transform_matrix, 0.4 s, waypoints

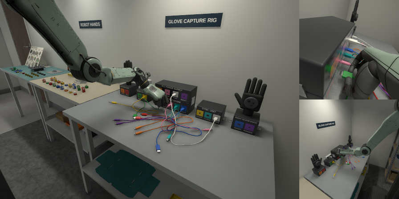R 702 -100 34, 34 -8 -94, -8 -100 5, 6, tips 22 38 129, 24 72 132, 8 54 75, -13 52 68. Base. Camera -70 -559 467, 74 53 -40, 59 -81 1
matrix: 0.937 -0.078 0.340 0.702 -0.055 -0.996 -0.077 -0.100 0.345 0.054 -0.937 0.034; gripper: 0.006; thumb: 0.022 0.038 0.129; index: 0.024 0.072 0.132; middle: 0.008 0.054 0.075; ring: -0.013 0.052 0.068
base: 0.000 0.000 0.000

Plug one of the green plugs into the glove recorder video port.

matrix: 0.937 -0.078 0.340 0.716 -0.056 -0.996 -0.076 -0.100 0.345 0.052 -0.937 0.033; gripper: 0.000; thumb: 0.026 0.063 0.115; index: 0.030 0.046 0.113; middle: 0.008 0.054 0.076
